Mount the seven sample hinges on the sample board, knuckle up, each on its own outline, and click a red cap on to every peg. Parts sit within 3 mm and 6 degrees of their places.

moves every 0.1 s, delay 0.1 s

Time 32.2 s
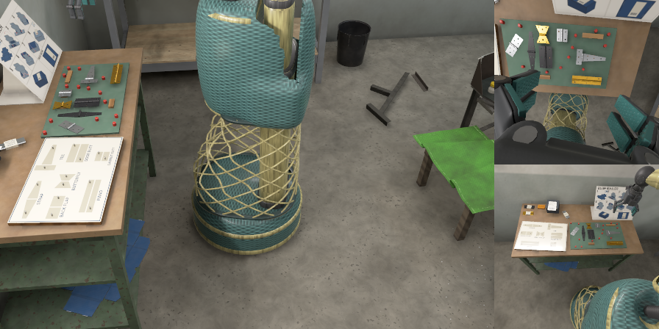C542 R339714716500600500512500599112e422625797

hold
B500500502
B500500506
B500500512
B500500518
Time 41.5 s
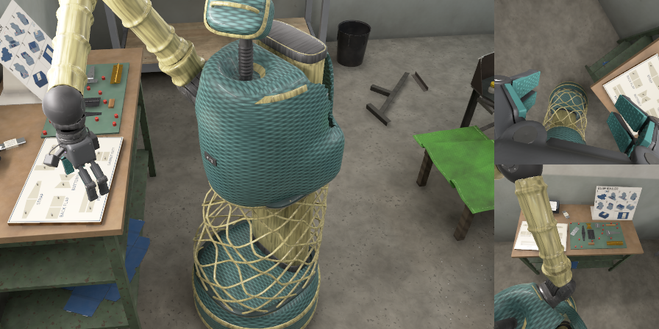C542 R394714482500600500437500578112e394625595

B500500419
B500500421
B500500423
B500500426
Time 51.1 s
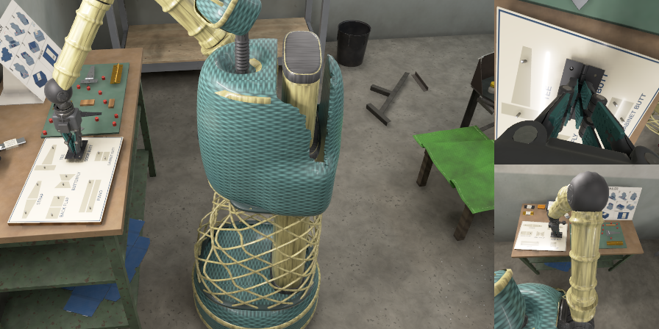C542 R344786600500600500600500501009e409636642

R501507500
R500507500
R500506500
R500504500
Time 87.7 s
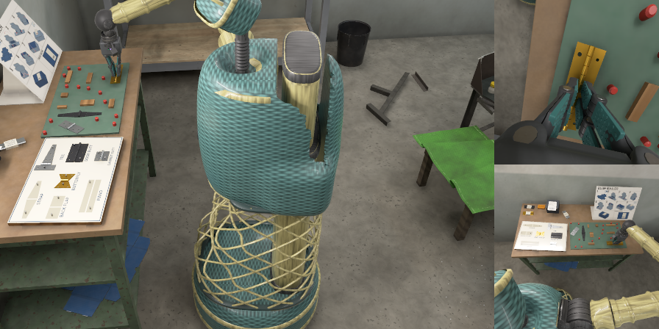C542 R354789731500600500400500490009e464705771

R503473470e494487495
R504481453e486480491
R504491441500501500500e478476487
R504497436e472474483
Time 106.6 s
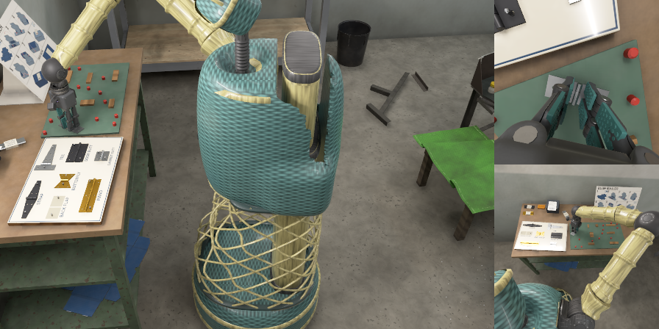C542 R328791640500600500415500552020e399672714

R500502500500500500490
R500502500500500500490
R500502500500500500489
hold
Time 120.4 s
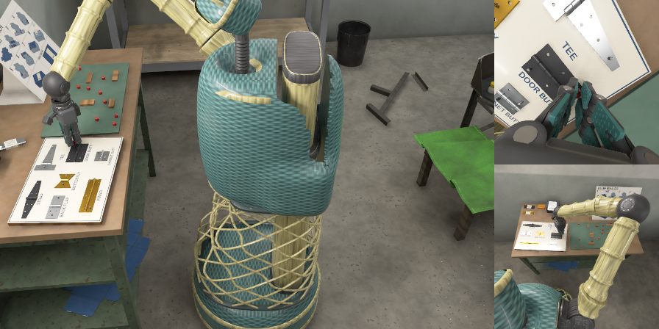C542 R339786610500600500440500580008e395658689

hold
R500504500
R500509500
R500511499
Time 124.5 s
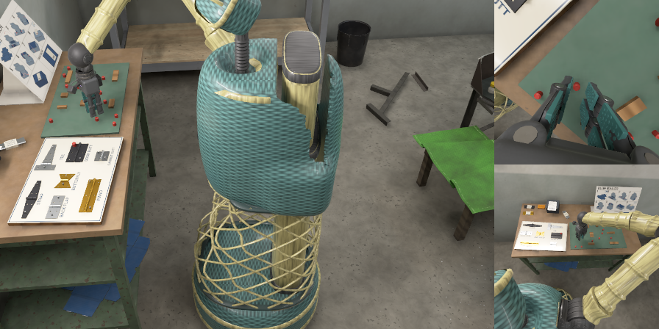C542 R350782651500600500439500580024e419658723

R499507500500500500496
R499514499
R500516499
R500513500500500500494
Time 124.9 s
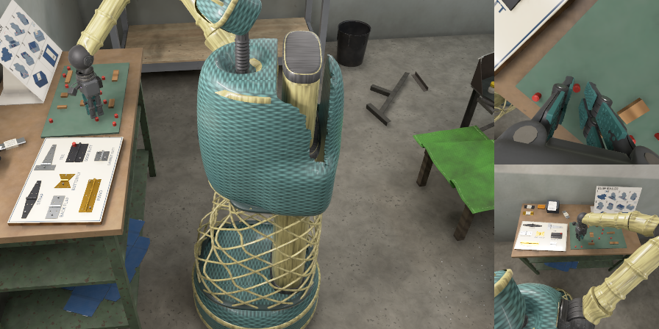C542 R350785651500600500439500580020e417659722

R501509500
R500505500
hold
hold
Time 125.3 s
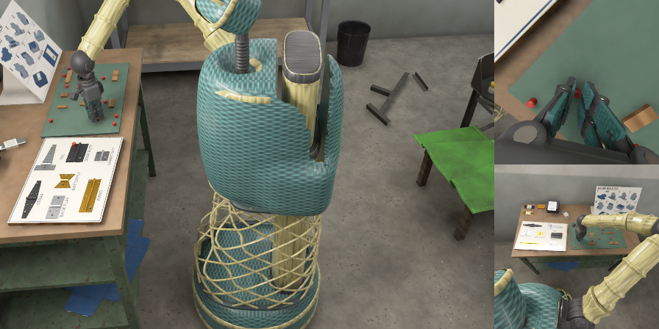C542 R350790651500600500439500580014e415660722

R500500499500500500495
hold
R500500500500500500495
R500500500500500500495
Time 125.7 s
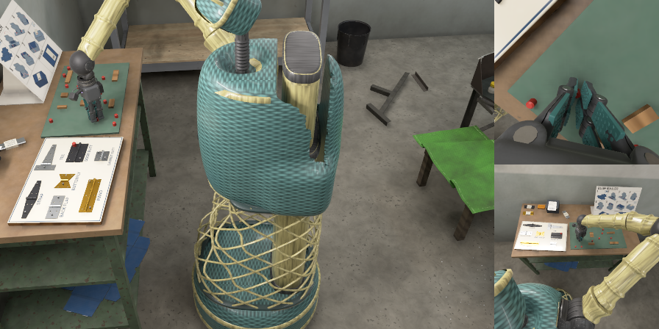C542 R350790651500600500439500580010e415660721

R500500500500500500495
hold
hold
R501492500e504499503
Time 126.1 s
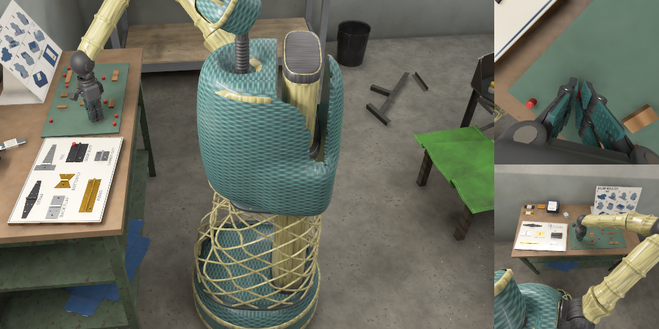C542 R350790651500600500439500580008e415661722

R501483498e508495503
R503476487e507490496
R507476474e503486487
R510483460e494484476
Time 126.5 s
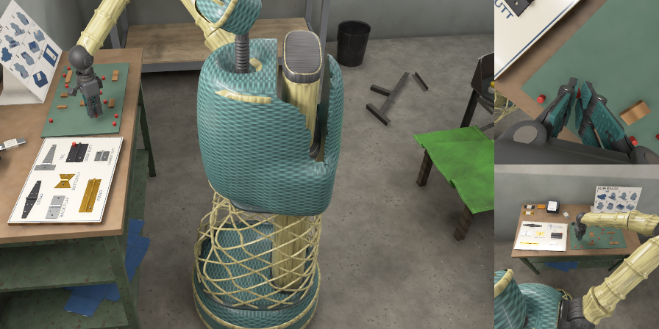C542 R351782647500600500439500580008e417658722

R513492450e485486467
R513498448500500500500e482488464
R512500451e483490465
R512500456e485492468
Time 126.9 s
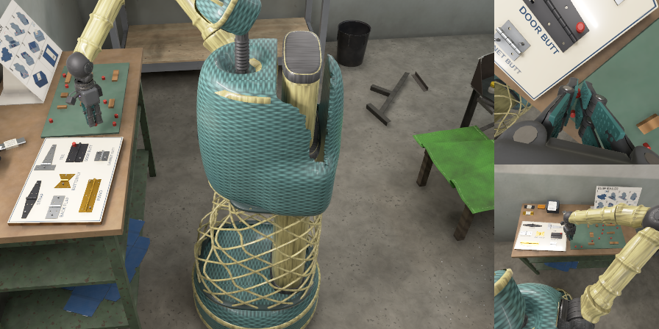C542 R356779626500600501439499580008e412651708

R511501460e487494470
R510501464e489496473
R508501467
R507502472
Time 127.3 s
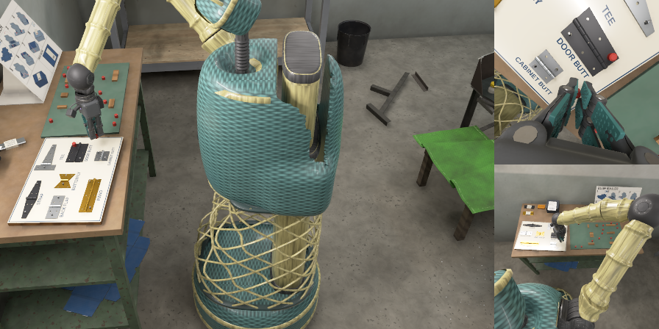C542 R361779609500600501440499580008e407648694

R506503476
R505505482
R504506488
R502507494e494504496
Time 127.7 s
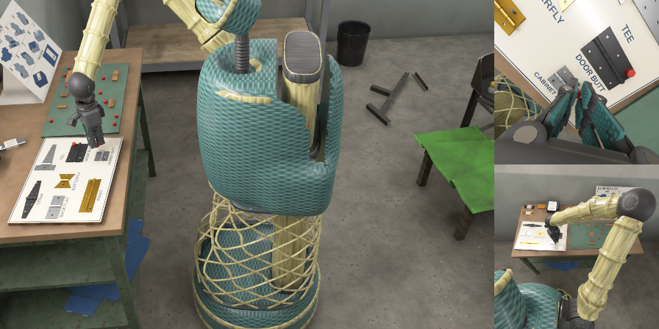C542 R363781600500600500439500580008e403647684

R500507498
hold
R500501500
hold
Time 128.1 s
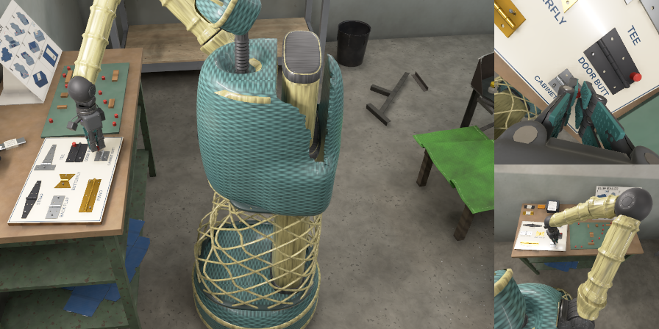C542 R363783599500600500439500580008e401648682

hold
R500502500
R500505500
R500507500
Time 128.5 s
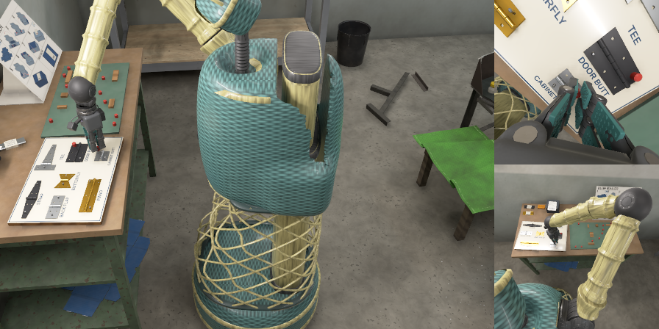C542 R363784599500600500439500580008e401648682

R500507500
R501504500
hold
hold
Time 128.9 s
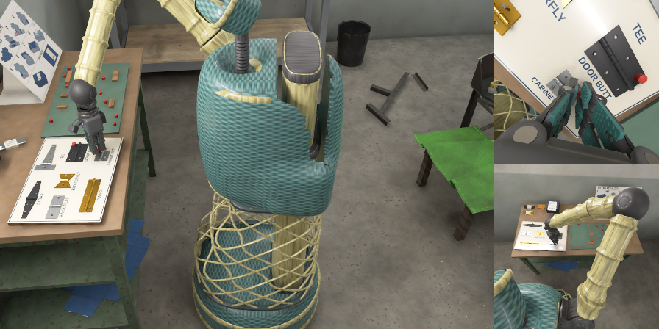C542 R363786599500600500439500580008e400649681

R500505500
R500509500
R500510499
R500513500
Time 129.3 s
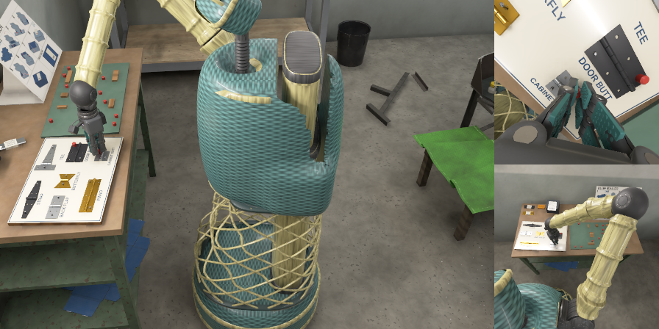C542 R363787599500600500439500580008e400649680

R500514500
hold
R500509500
R500504500e498504502
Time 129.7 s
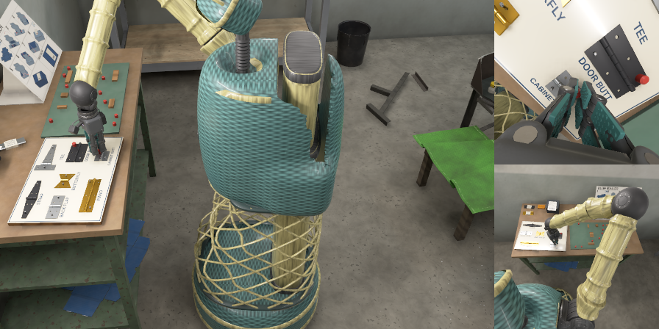C542 R363787599499600500439500580008e400649680

R500501500
R500498500
R500497500
hold
hold
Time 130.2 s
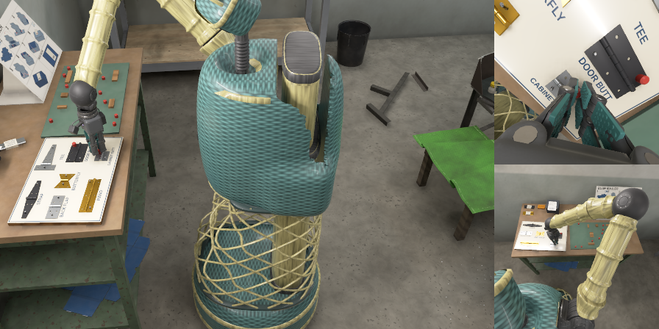C542 R363787599500600500439500580008e400649681

R500497500500500500512
hold
hold
hold
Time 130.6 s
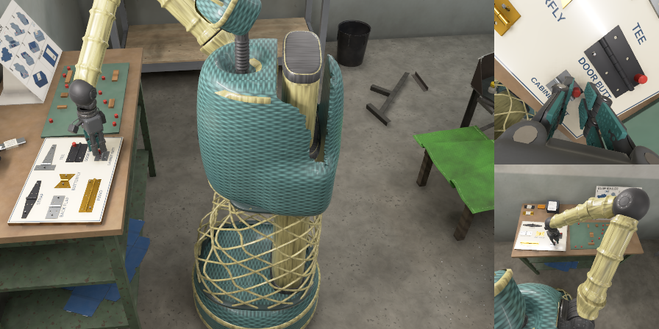C542 R363786599500600500439500580020e400649681

hold
hold
hold
R501492501500500500504
R501484504
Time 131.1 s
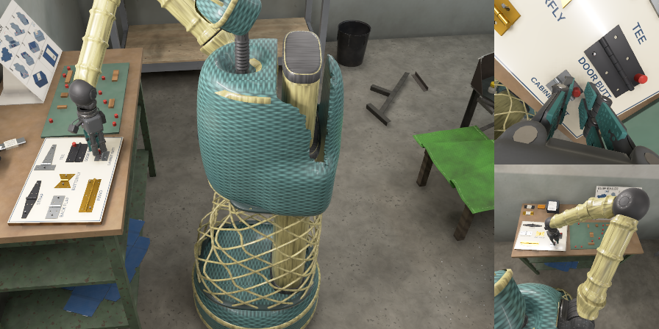C542 R363786599500600500439500580020e400649681

R503483518
R504487533e519497534
R505492543e521501542
R505496547e522502542
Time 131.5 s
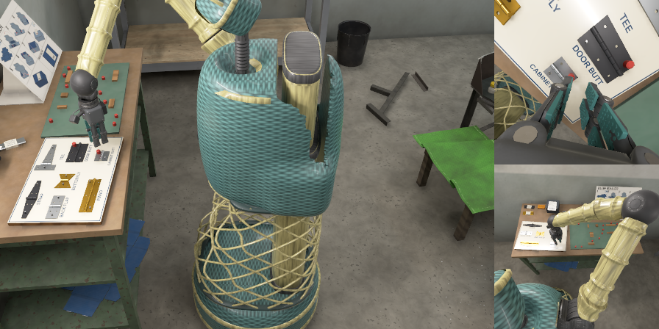C542 R364780607500600500439500580024e406647690

R505499544e522503538
R506500540e521504534
R504500537e519504530
R504500534e518504526
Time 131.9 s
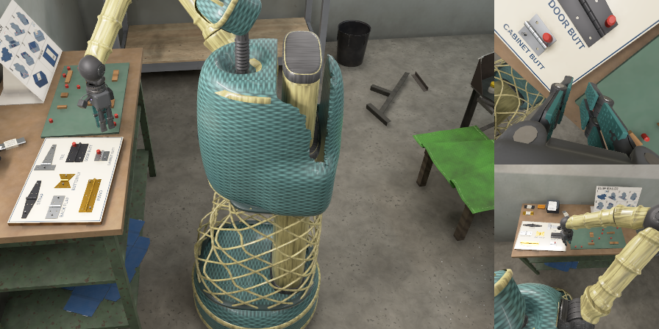C542 R367779626500600499439500579024e416648708

R504501528e515504522
R503501523e513504518
R502503519e509504513
R501505514e505504508
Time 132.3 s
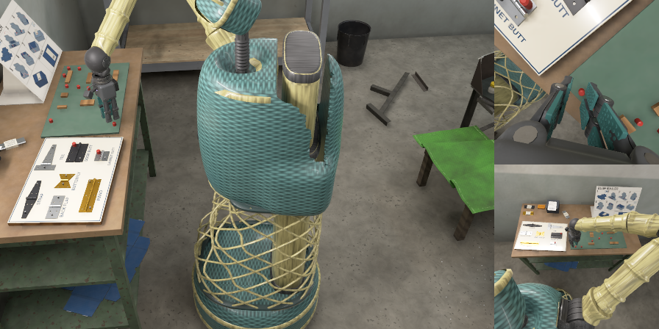C542 R368779639500600499439500580024e423650719

R501506507e500503503
R500506501
R500504499
hold
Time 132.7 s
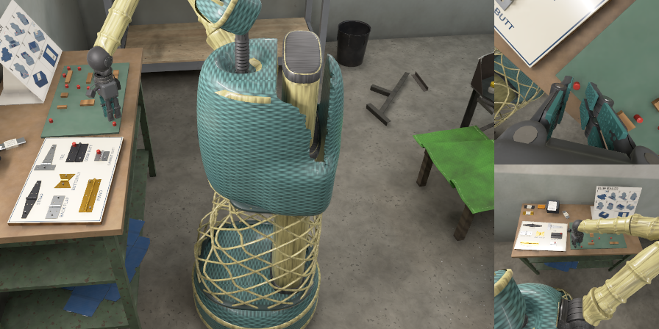C542 R368782643500600500439500580024e424652721

hold
hold
R500507499500500500496
R500514499
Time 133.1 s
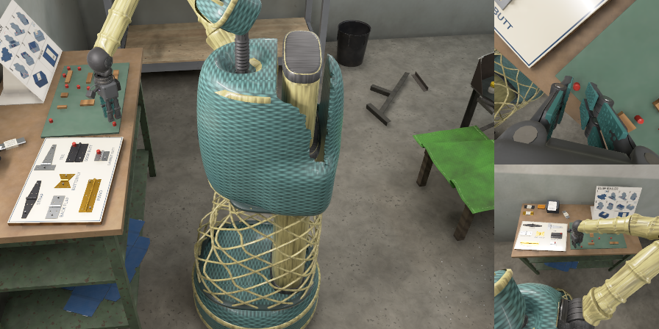C542 R368782643500600500439500580024e424652721

R500516500
R500513500500500500494
R500508500
R500505500
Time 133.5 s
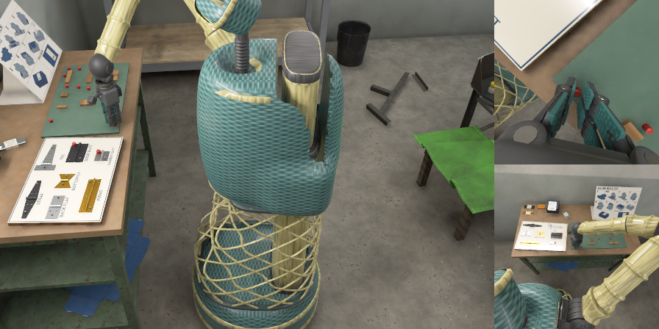C542 R368789643500600500439500580014e420653719

hold
hold
R500499499500500500495
R500500499e500502502
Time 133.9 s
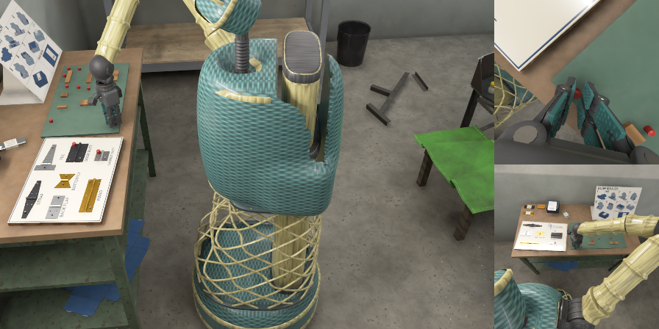C542 R368790643500600500439500580011e419654718

Re500502502
hold
R500500500500500500495
R500500500500500500495
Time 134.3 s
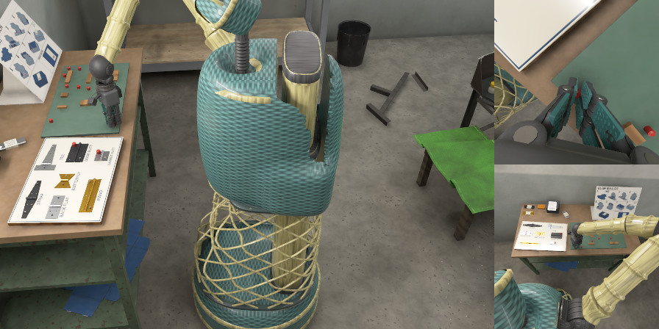C542 R368790643500600500439500579009e419654719

R500500500500500500495
hold
hold
R501492500
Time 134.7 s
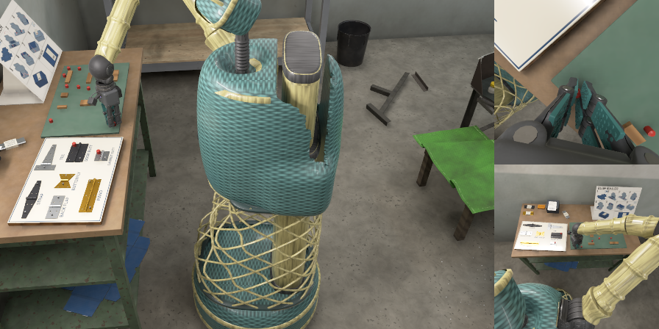C542 R368790643500600500439500579008e419654719

R501483498
R501477488501502500500e507490495
R501476475501504500500e500487485
R501483460500505500500
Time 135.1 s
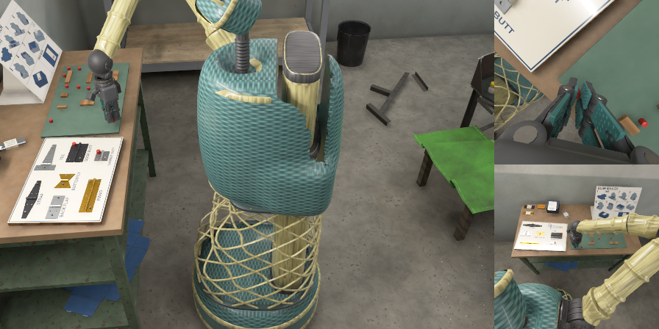C542 R369782640500600500441500581008e422652719

R502492450500505500500
R502498449500506500500e478489455
R502500451499506500500e480493460
R501500456499505500500e483494462
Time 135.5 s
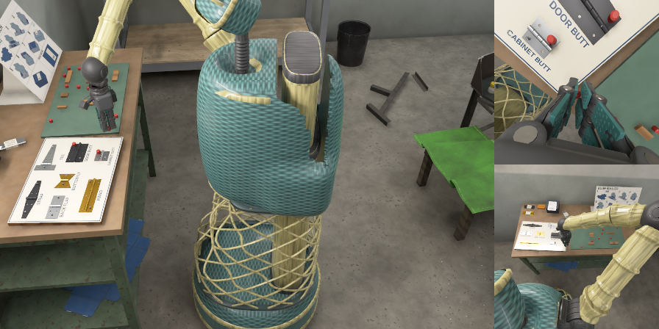C542 R370779619500600501448499585008e415645701

R502500459499504500500e485495464
R502501463499504500500e487497468
R501502468499504500500e489498471
R501502473499503500500e491499475
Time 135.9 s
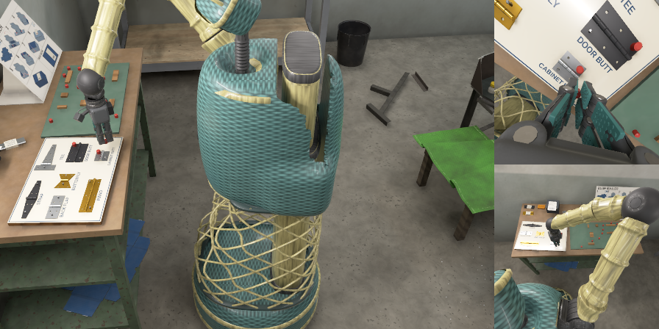C542 R370779602500600501454499589008e409642685

R501503477499503500500e493499478
R500505482e493501482
R500507487500501500500e493503486
R501507494
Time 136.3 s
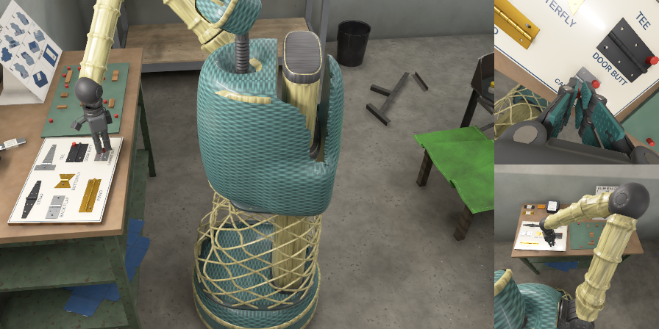C542 R370781593500600500457500590008e405642675

R501506498
R500503500
hold
R500500500
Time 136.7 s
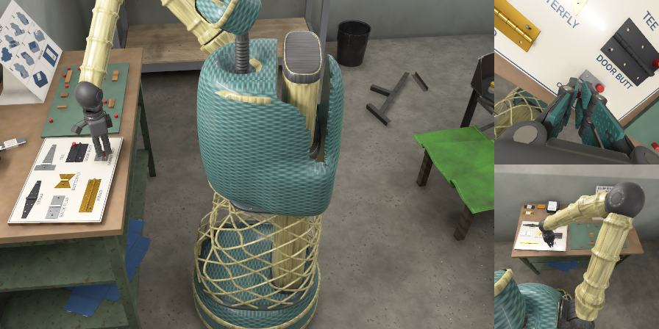C542 R371783592500600500457500590008e404643672

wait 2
R500502500
R500505500
R500507500
R500507499
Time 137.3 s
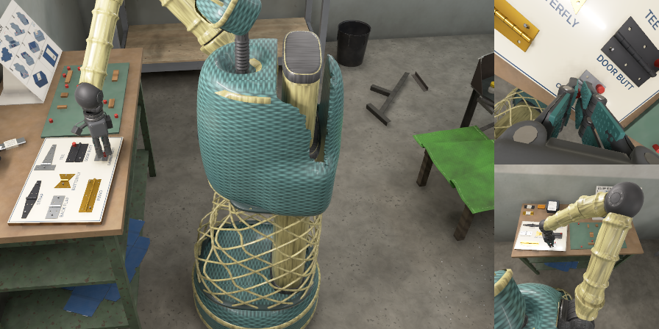C542 R371784592500600500457500590008e403643671

R500504499
hold
R500500500
hold
R500501500
R500505500
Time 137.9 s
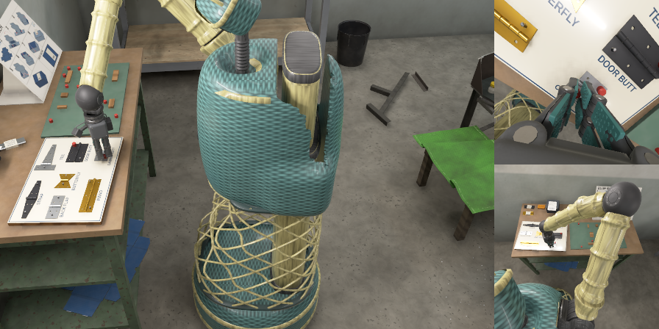C542 R371786592500600500457500590008e402644670

R501509500
R500510500
R500513500
R500514500e492507496
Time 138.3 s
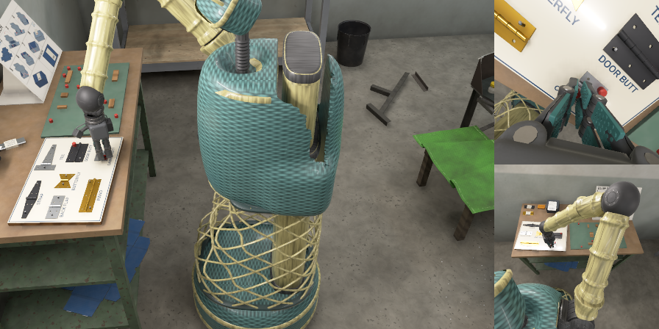C542 R371787592500600500457500590008e402644669

hold
R500509500
R500504500
R500501500
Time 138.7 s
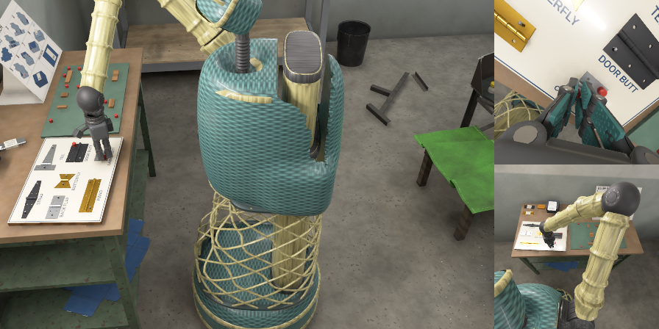C542 R371787592500600500457500591008e401644670

R500498500
R500497500
hold
hold
R500497500500500500512
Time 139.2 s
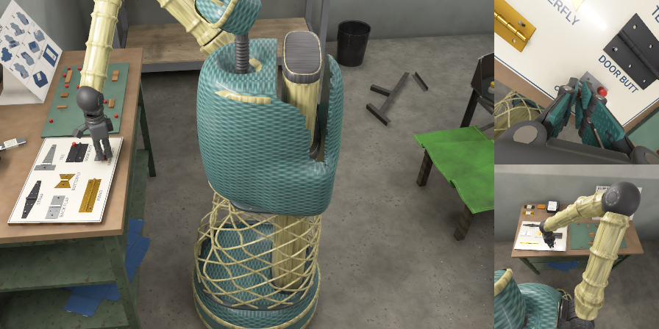C542 R371787592500600500457500590008e402644670

hold
hold
hold
hold
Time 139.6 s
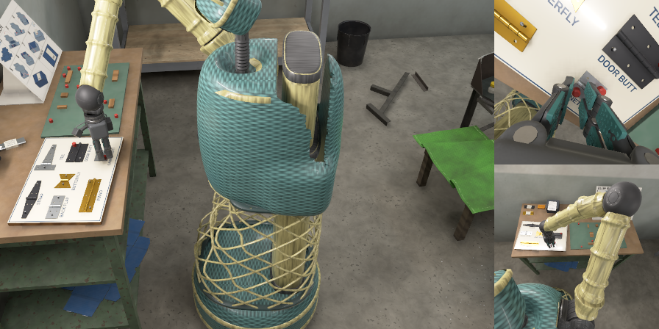C542 R370786592500600500457500590020e402644670

hold
hold
R500491501500500500504
R500483506
R500482522e514496528
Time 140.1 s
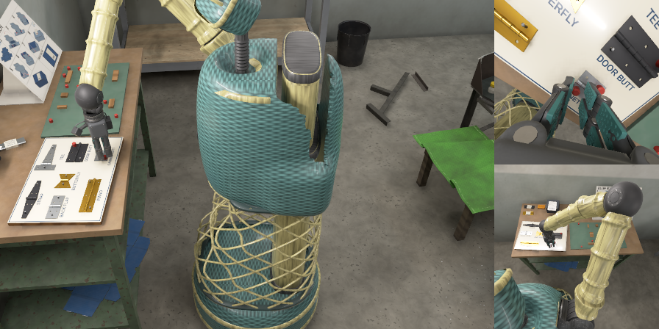C542 R370784592500600500457500590023e403643671

R499487539e517499541
R497493553e520502549
R497497559e522504552
R498499559e523506550
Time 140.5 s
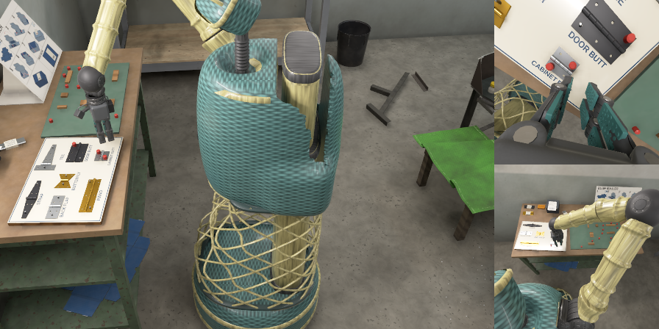C542 R370779611500600499457501590024e410642688

R498500556e524507546
R498500551e523508541
R498500547e522508537
R498500542e521508532
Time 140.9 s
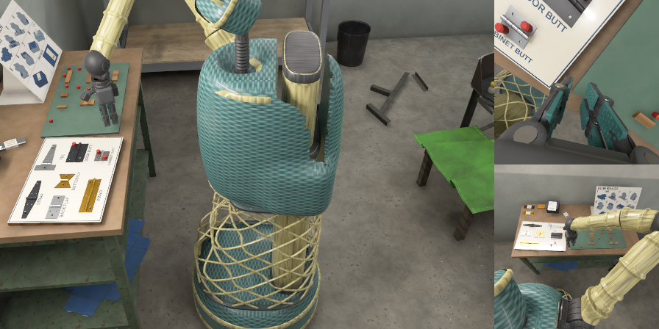C542 R369779634500600499457501590024e421646709

R498500537e519508527
R498501532e516507522
R498501527e513506518
R499503522e510505514
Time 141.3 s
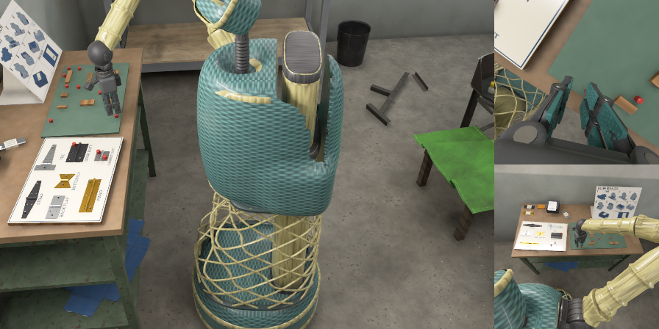C542 R368779650500600499457501590024e429650723

R499504516e506504509
R500506508e501503503
R500506502e497501499
R500504500e497500498
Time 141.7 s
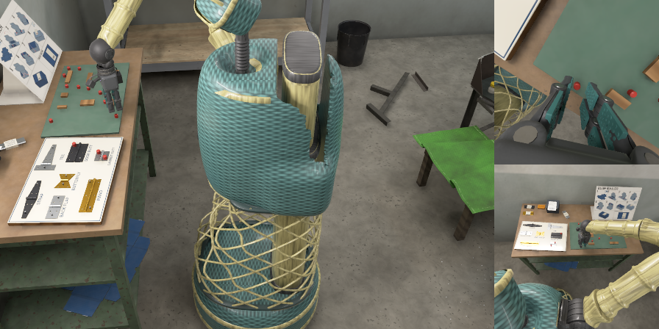C542 R368782656500600500457501590024e432652728

Re498499499
hold
hold
hold
hold
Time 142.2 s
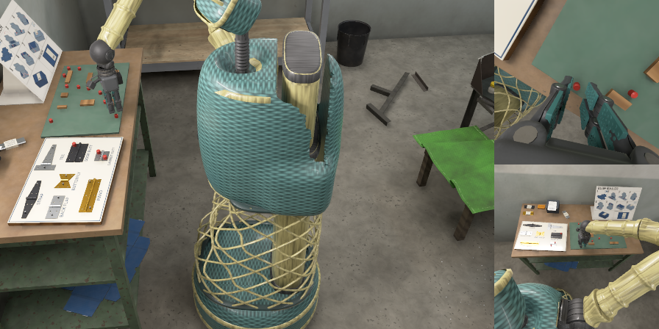C542 R368782656500600500457500590024e431652727

R500507499500500500496
R500514499
R499516500
R500513500500500501494e493505499
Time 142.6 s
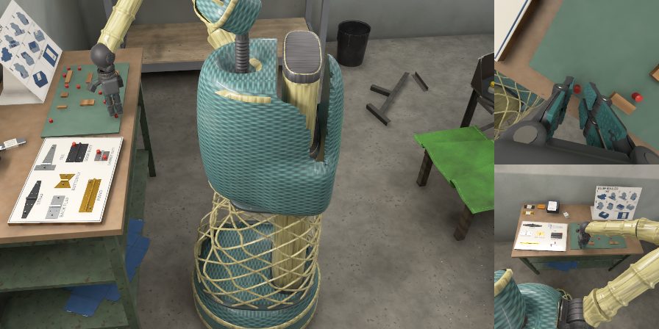C542 R368786656500600500457500590020e429652726

R501508499
R500505500500500500500
hold
hold
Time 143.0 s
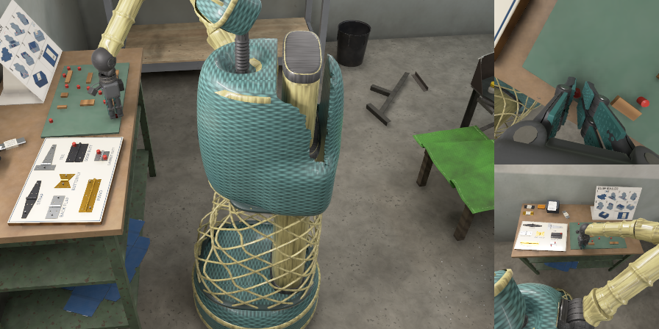C542 R368790656500600500457500590014e427654726

R501499500500500500495
hold
R500500499
R500500499500500500495
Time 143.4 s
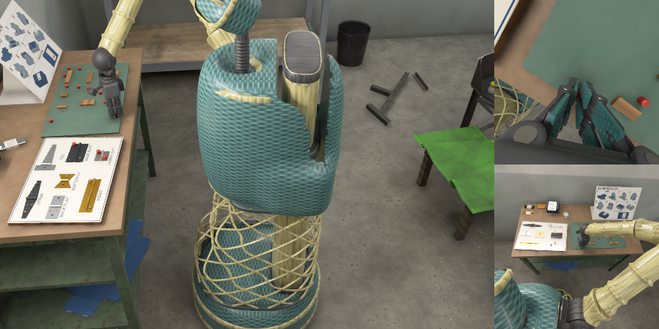C542 R368790656500600500457500590009e427654726

R500500500500500500495
R500500500500500500495
hold
hold
R500491499
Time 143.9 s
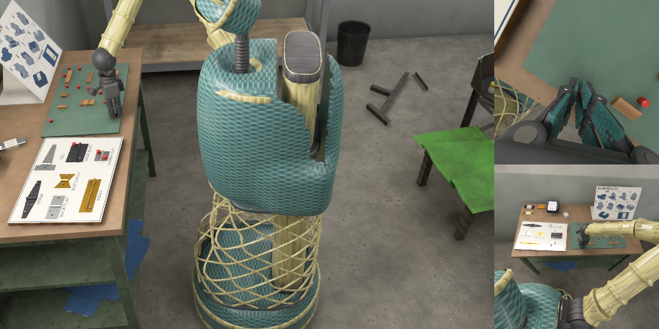C542 R368790656500600500457500590008e427654726

R499482497500499500500
R497476487500496500500e505493497
R493476474500493500500e496493489
R488484459501489500500e480494476
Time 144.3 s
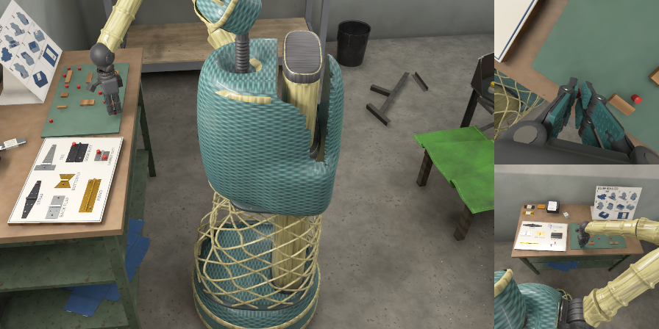C542 R367783654500600500455500589008e429652725

R484493448500486500500e467497466
R483498443500486500500e463500462
R483500443499486500500e464503462
R485501446499487500500e467505464
